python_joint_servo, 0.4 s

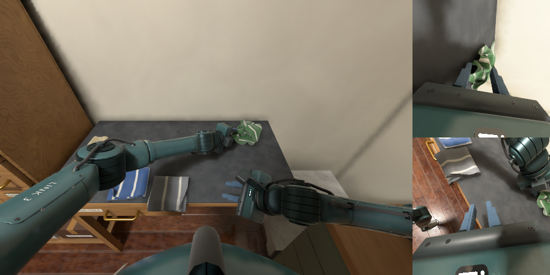R joints 45 54 -78 137 23 -54 11, 371 -65 938, 52 52 -67, 85 -32 42, 24. L joints 67 2 -97 50 -157 12 -31, 662 -113 897, 67 -59 -45, 34 -30 89, 42. Torso joints 445. Base. Head 0 42. Camera 113 0 1379, 74 0 -67, 0 -100 0
right.servo_j([0.788, 0.937, -1.363, 2.391, 0.393, -0.940, 0.189])
right.gripper.move(0.024)
left.servo_j([1.178, 0.031, -1.699, 0.878, -2.749, 0.215, -0.546])
left.gripper.move(0.042)
torso.move(0.445)
base.move(0.000, 0.000, 0.000)
head.move(0.001, 0.735)

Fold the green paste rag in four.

right.servo_j([0.786, 0.937, -1.364, 2.390, 0.391, -0.938, 0.189])
left.servo_j([1.190, -0.029, -1.732, 0.773, -2.654, 0.168, -0.605])
torso.move(0.446)
